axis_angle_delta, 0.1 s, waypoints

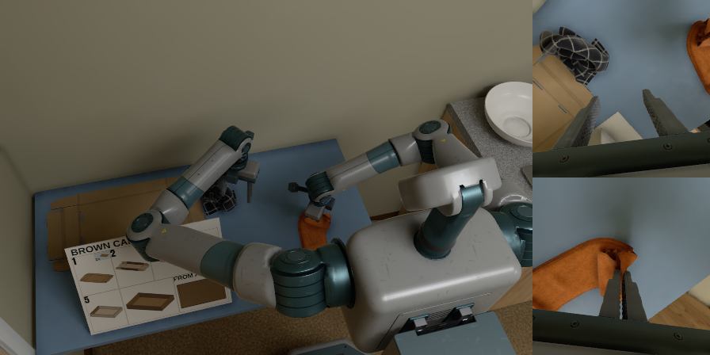R 523 -6 54, 22 -18 -96, 74 -61 28, 5. L 572 263 177, 0 0 -100, -50 -87 0, 74. Base. Camera -306 437 1550, 55 -17 -82, -24 -97 4

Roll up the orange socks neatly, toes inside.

right position: -1.6 0.9 0.0; rotation: -0.43 -0.65 0.62 14.8; gripper: 0.4
left position: 0.0 0.0 0.0; rotation: -0.41 -0.06 -0.91 0.4
base: 0.0 0.0 0.0
